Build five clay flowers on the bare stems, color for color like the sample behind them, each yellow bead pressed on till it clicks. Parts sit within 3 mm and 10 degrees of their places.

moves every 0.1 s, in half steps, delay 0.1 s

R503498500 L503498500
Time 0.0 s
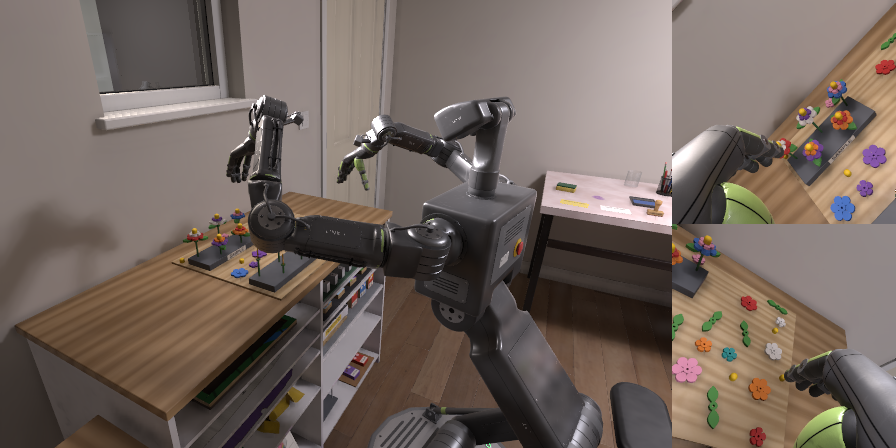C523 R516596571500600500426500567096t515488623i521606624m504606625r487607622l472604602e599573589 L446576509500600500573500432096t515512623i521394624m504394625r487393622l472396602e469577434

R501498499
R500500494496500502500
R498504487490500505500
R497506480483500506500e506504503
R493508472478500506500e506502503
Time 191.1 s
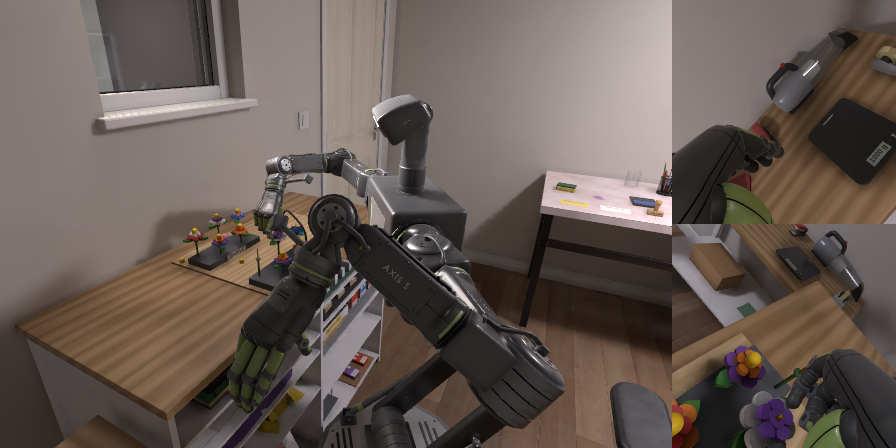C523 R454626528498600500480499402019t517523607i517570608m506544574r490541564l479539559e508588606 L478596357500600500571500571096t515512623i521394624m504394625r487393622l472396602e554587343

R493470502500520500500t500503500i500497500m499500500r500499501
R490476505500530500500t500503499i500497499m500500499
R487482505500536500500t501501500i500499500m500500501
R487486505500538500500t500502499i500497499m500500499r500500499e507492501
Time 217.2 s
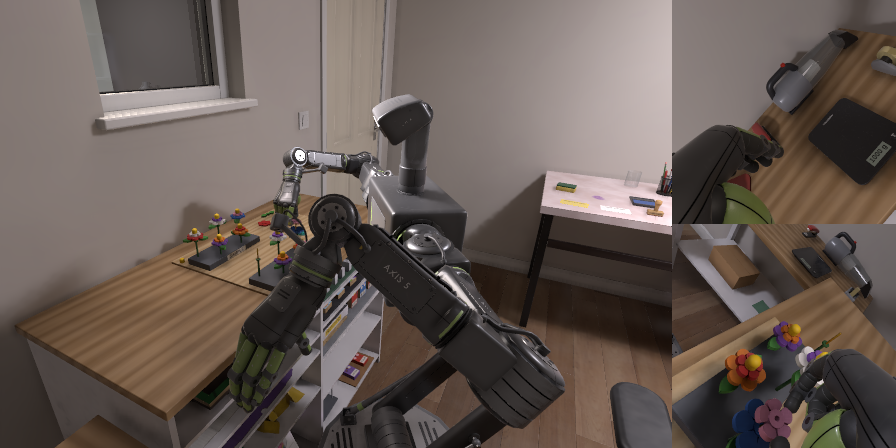C523 R466625549500600500482500402012t517528606i517565608m507544566r490542559l479541553e530593610 L478596357500600500571500571096t515512623i521394624m504394625r487393622l472396602e554587343

hold
R497500500499500501500
R494502500496500502500
R497504500
R499506499
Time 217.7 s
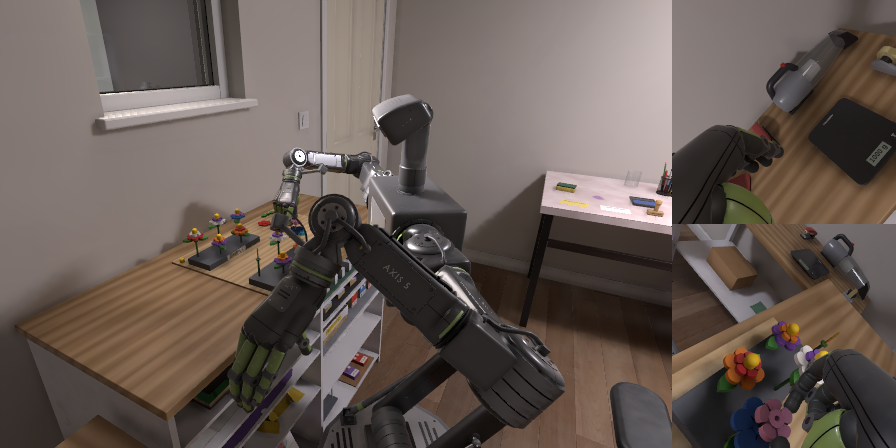C523 R466626550499600499482499402012t517528606i517565608m507544566r490542559l479541553e530593610 L478596357500600500571500571096t515512623i521394624m504394625r487393622l472396602e554587343

hold
R499502499
R500502500
R500502503
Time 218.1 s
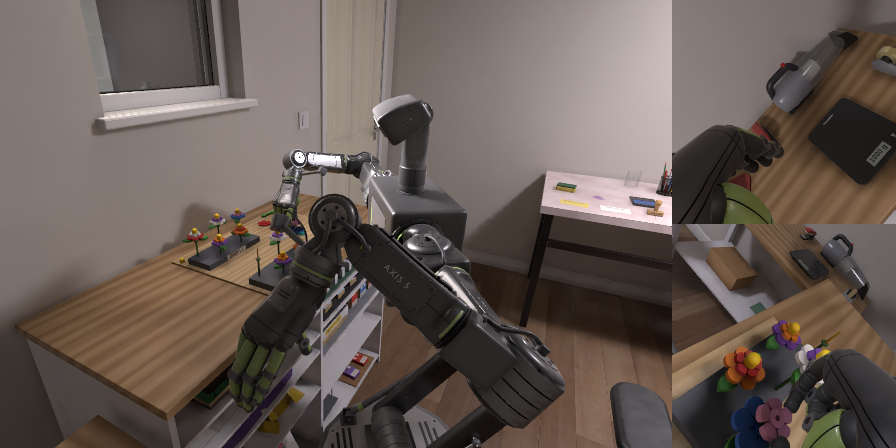C523 R466627549500600499482499402012t517528606i517565608m507544566r490542559l479541553e530593610 L478596357500600500571500571096t515512623i521394624m504394625r487393622l472396602e554587343

hold
R500500500
hold
R500502500
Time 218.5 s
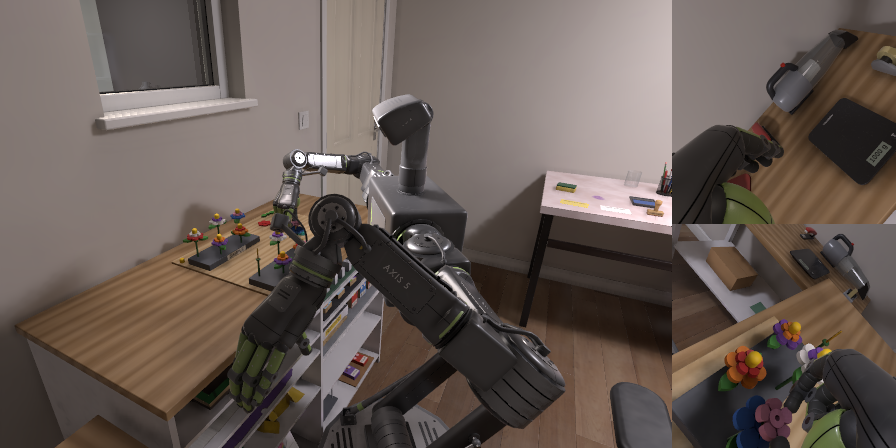C523 R466627549500600499482499402012t517528606i517565608m507544566r490542559l479541553e531593610 L478596357500600500571500571096t515512623i521394624m504394625r487393622l472396602e554587343

hold
hold
hold
R500506500499500501500t500502500i501495498
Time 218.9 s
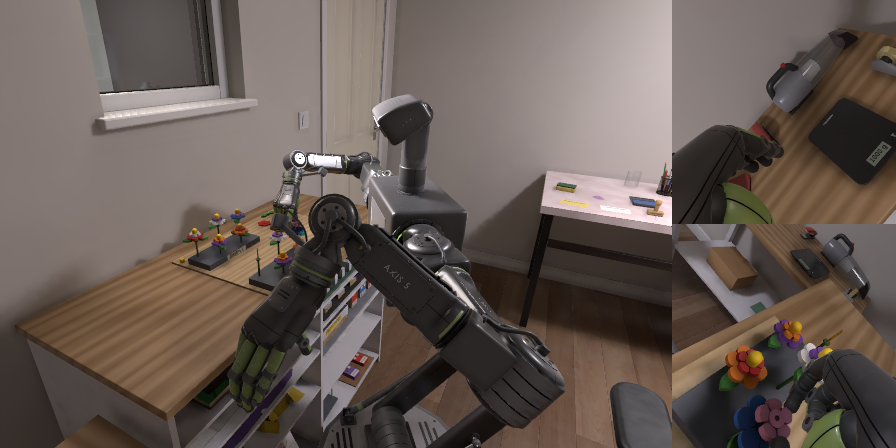C523 R466627549500600499482499402012t517528606i517565608m507544566r490542559l479541553e531593610 L478596357500600500571500571096t515512623i521394624m504394625r487393622l472396602e554587343

R500512500497500503500i501495497m500500499r500500499
R500514500499500504500t500503499l500501499
R500512500t500502499i501497499
R500506500499500501500t500501499i500499500l500499500
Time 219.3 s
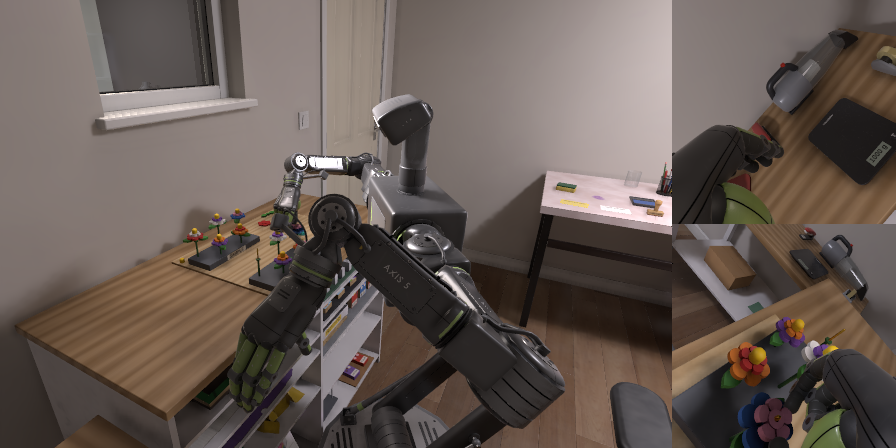C523 R466630549497600498482497402012t517528607i518564607m507544565r490542558l479541553e532594611 L478596357500600500571500571096t515512623i521394624m504394625r487393622l472396602e554587343

Rt500499500i500501501m500500501r500500501l500499501
Rt499496500i499503500
Rt499494501i499504500
Rt500496500
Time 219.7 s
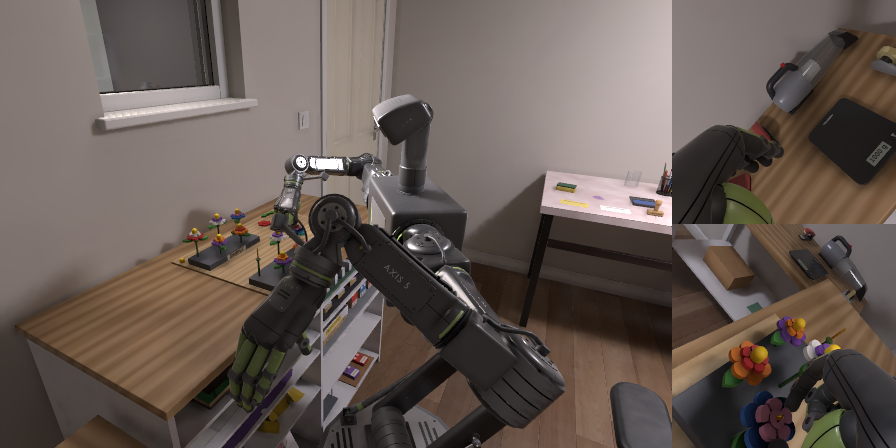C523 R466630549497600497482496402017t517524607i517568608m507544566r490542559l478540553e533594611 L478596357500600500571500571096t515512623i521394624m504394625r487393622l472396602e554587343

Ri500503500
hold
hold
hold
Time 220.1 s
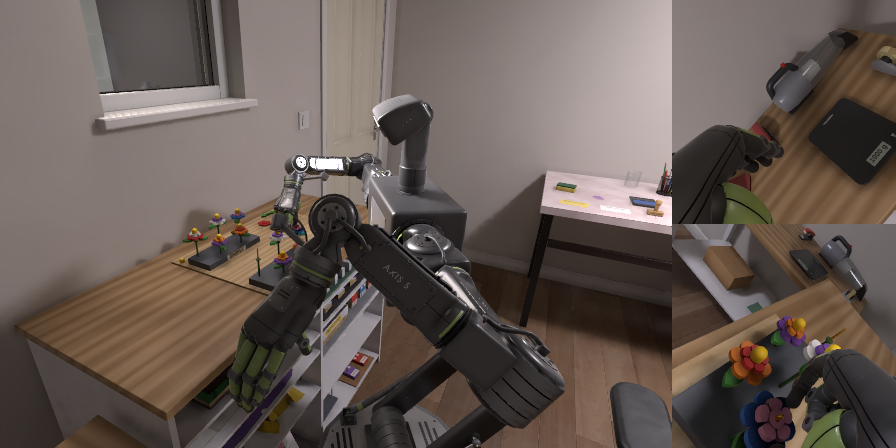C523 R466630549497600497482497402020t517522607i517570608m507544566r490542559l478540553e533594611 L478596357500600500571500571096t515512623i521394624m504394625r487393622l472396602e554587343

R500490500
R497478503t500504500i500496500m500499508r500498507l501499506
R495470517500506500500t500504499i500496499m500499507
R494468536500512500500i500497500m500500506
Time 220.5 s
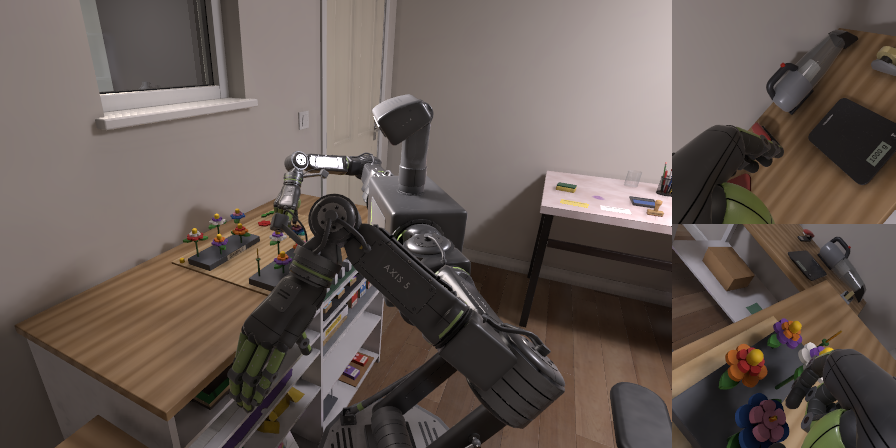C523 R465627550497600497481497402017t517524607i517568608m507543571r490540563l479539557e532594611 L478596357500600500571500571096t515512623i521394624m504394625r487393622l472396602e554587343

R491478565501520499500t500502499i500498499
R487494590501528499500t500501500i500500501
R484510605501534499500t500501499i500497499m499500500
R482518610501536499500t500500501i500501500e531522496
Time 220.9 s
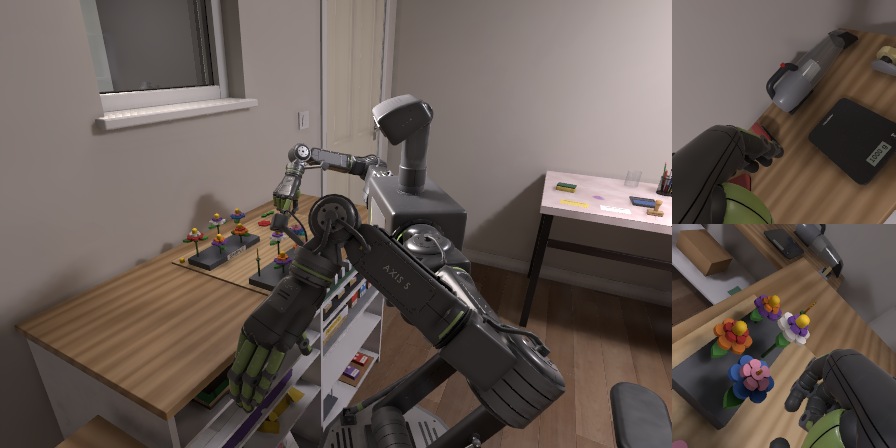C523 R463624565497600498465497406013t517527606i517567608m507544574r490540566l479539559e537596611 L478596357500600500571500571096t515512623i521394624m504394625r487393622l472396602e554587343

R481522608501536499500i500501500
R481526608501534499500
R481530608503534497500
R481532608501534499500
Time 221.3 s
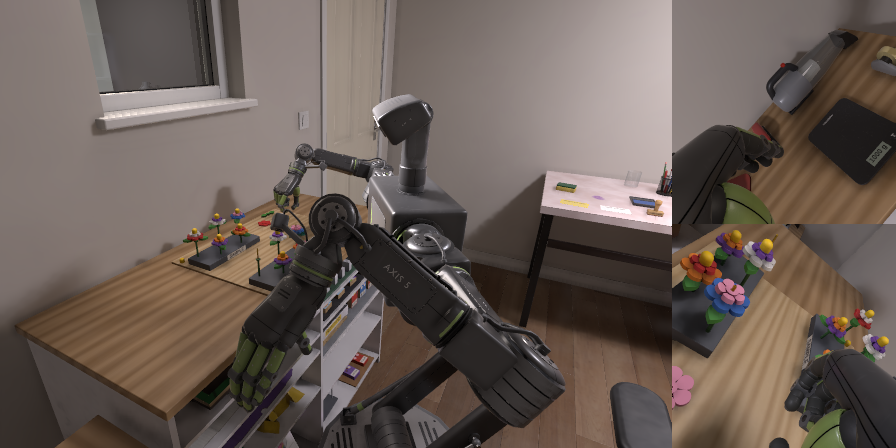C523 R460630589498600499442498419013t517527607i517567607m506544574r490540566l479539559e543599610 L478596357500600500571500571096t515512623i521394624m504394625r487393622l472396602e554587343

R481536605501534499500e504504498
R482538604501534499500e494504500
R482540601503534500500
R483542597504532498500
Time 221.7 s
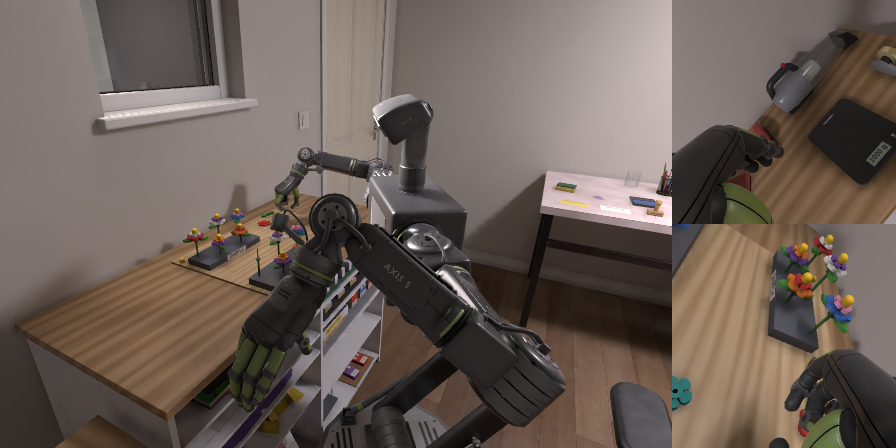C523 R456639614499600499421499439013t517527607i517567607m506544574r490540566l479539559e543599610 L478596357500600500571500571096t515512623i521394624m504394625r487393622l472396602e554587343

R486540583503528497500
R486536564501522499500
R491528538501514501500
R495522520501506501500
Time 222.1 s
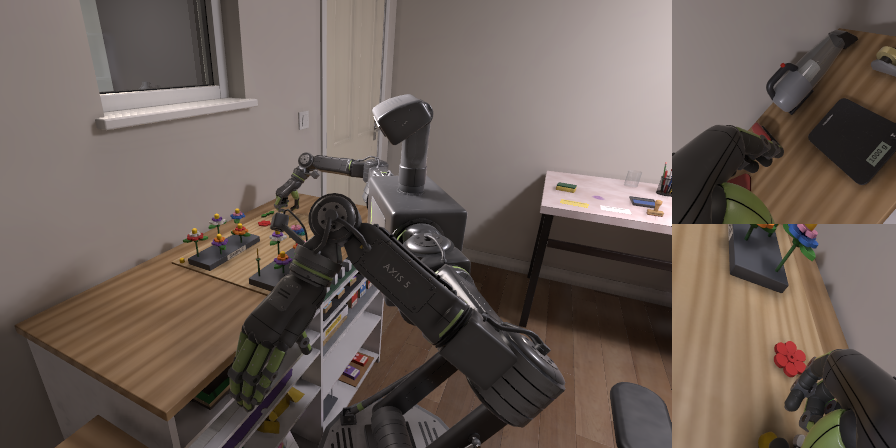C523 R453646628501600500412500452013t517527607i517567607m506544574r490540566l479539559e540597610 L478596357500600500571500571096t515512623i521394624m504394625r487393622l472396602e554587343

hold
hold
R499498499
hold
hold
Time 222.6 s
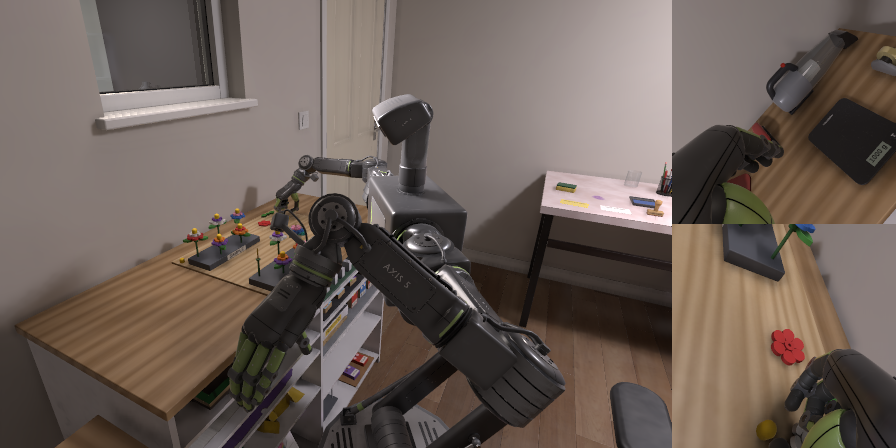C523 R453649630500600500412500453013t517527607i517567607m506544574r490540566l479539559e539597610 L478596357500600500571500571096t515512623i521394624m504394625r487393622l472396602e554587343

R500506497
R500514497
R501522499
R500522500501502499500
R499518499
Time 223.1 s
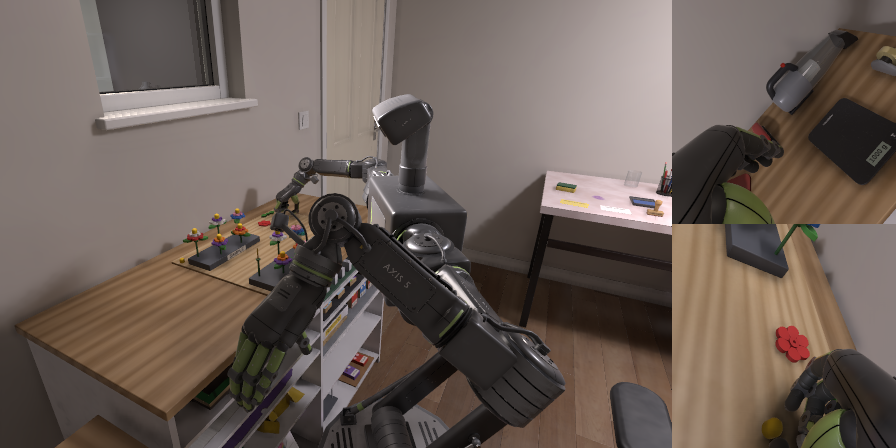C523 R453652630500600500412500453013t517527607i517567607m506544574r490540566l479539559e539597610 L478596357500600500571500571096t515512623i521394624m504394625r487393622l472396602e554587343

R499514499500500500500
R499510499
R501506499
hold
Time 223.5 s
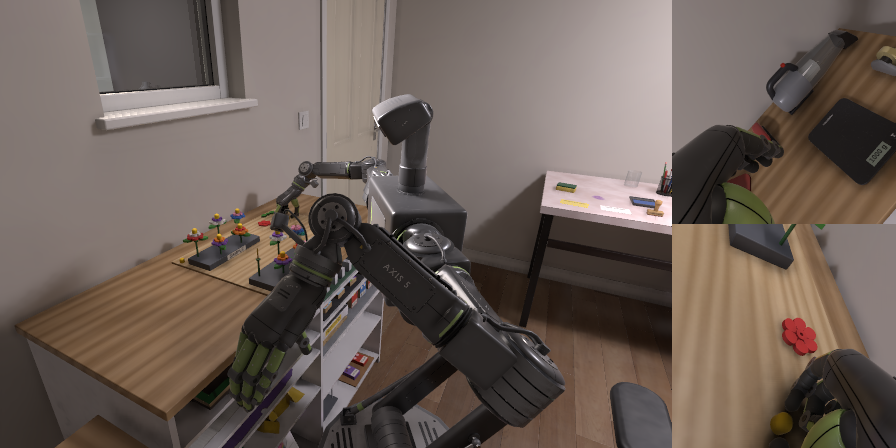C523 R453655630500600500411500453013t517527607i517567607m506544574r490540566l479539559e538597610 L478596357500600500571500571096t515512623i521394624m504394625r487393622l472396602e554587343

Rt501500500
Rt501505500i500496501
hold
Ri500495501
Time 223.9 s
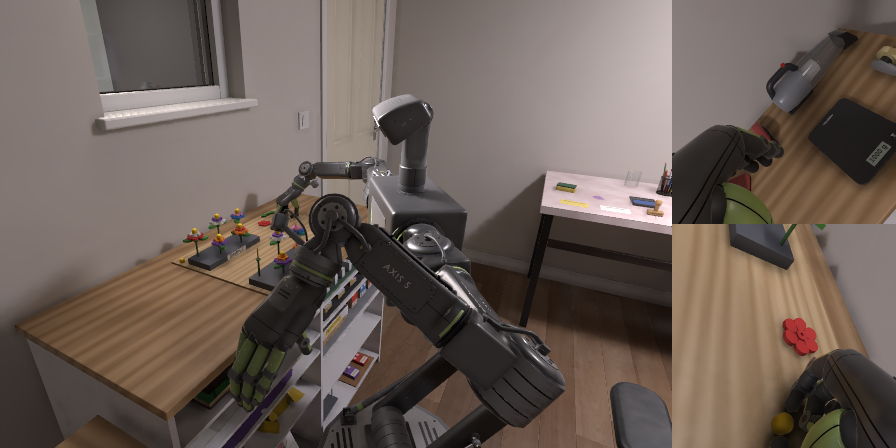C523 R453655630500600500412500453010t517530606i518565607m506544574r490540566l479539559e538597610 L478596357500600500571500571096t515512623i521394624m504394625r487393622l472396602e554587343

Ri501495500
Rt500501500i501495500
Rt500501500i501495500
Rt500498500i500499500
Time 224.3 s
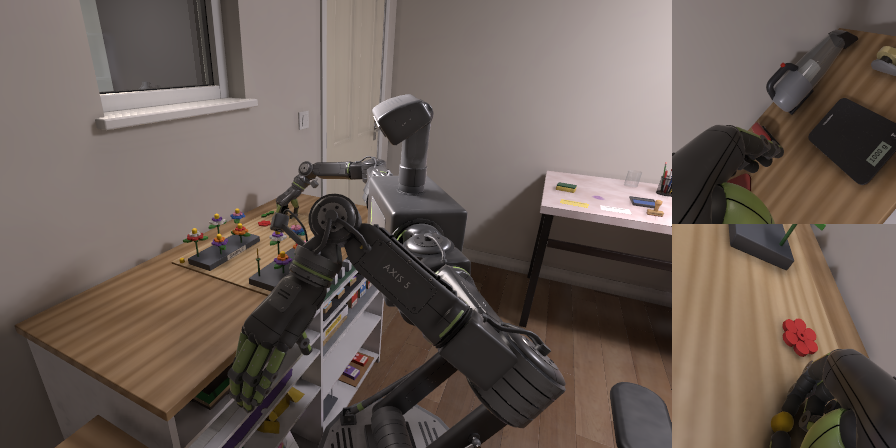C523 R453655629500600500412500453005t518532607i518561608m506543574r490540566l479539559e538597610 L478596357500600500571500571096t515512623i521394624m504394625r487393622l472396602e554587343

Rt500501499i500498499m500500499r500501499l500500499
Rt500504497i500496497m501500497r500500497l500500497
R500502500
Rt501505498i501495499m500500497r500500497l501500497
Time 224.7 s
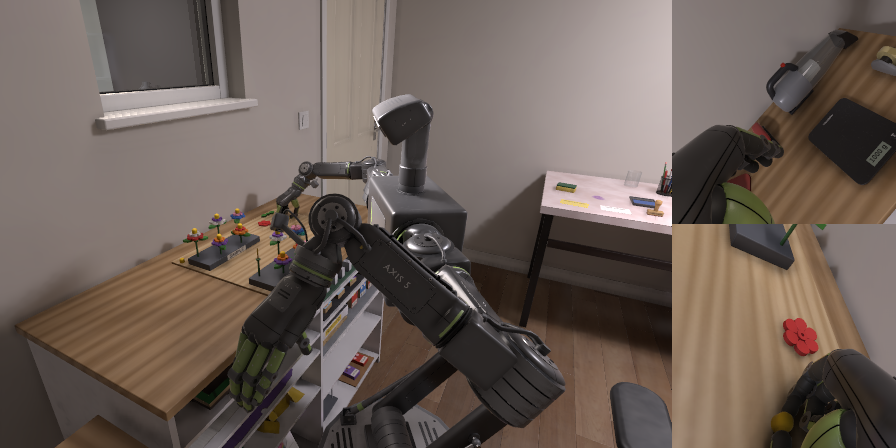C523 R453655630500600500412500453004t517533605i518559606m506543572r490540564l479539557e538597610 L478596357500600500571500571096t515512623i521394624m504394625r487393622l472396602e554587343

Rm500500497r500500497
Rm500500497r500500497l501501498
Rt500505498m500500497r500500497l500500498
Ri501495498m500500497r500500497l500500498
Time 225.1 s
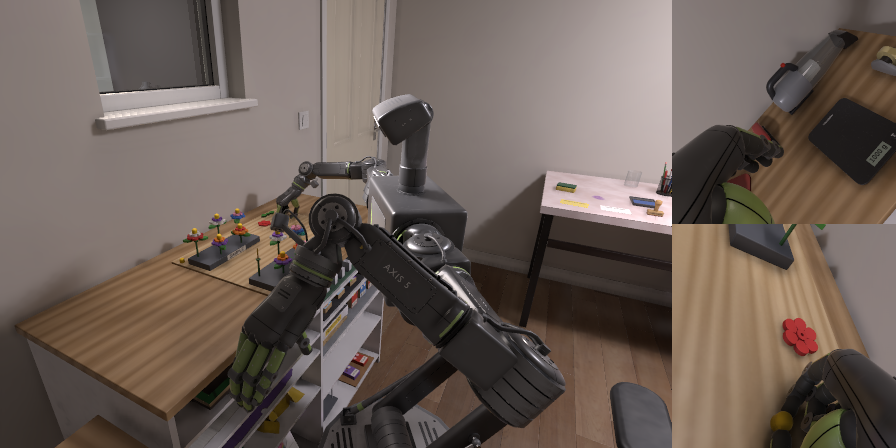C523 R453655630500600500411500454003t518533606i519559607m506544567r491540560l479540554e538597610 L478596357500600500571500571096t515512623i521394624m504394625r487393622l472396602e554587343

hold
R500492500m500500497r499501498l500501498
R501480496
R502464477500494500500t500504498i500495498m500501498
